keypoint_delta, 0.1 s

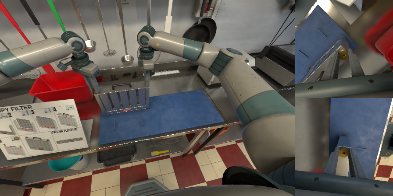R -2 465 526, 0 100 0, 14 0 -99, 27. L -293 466 468, -1 100 -1, -90 0 43, 25. Base. Head -12 49. Camera 707, 0 75 66, 100 0 0

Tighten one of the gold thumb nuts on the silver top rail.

R500501500504500473494500525 L499500501524500491477500510 E501500
